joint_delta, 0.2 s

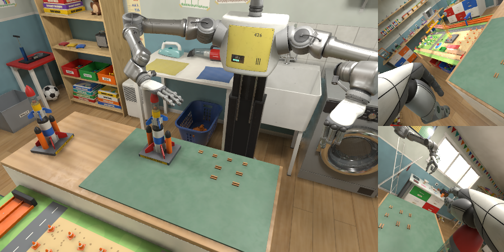R joints 57 87 -63 118 144 -27 -62, 567 -240 280, 18 43 -89, 32 83 46, 39, tips 30 104 101, 29 155 105, 5 165 110, -19 156 105. L joints 39 81 -30 119 77 -64 23, 611 371 325, -1 0 -100, -91 42 1, 13, tips 15 -30 134, 16 -71 135, 7 -47 80, -11 -44 71. Torso joints 855. Base. Camera 1328 197 830, -74 -32 -59, -39 92 -1

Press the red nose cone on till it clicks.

R513515519504510483522499t500500500i500500500m500500501r500501499 L498502501502501501501499t500500500i500500500m500500500r500500499 B500500500
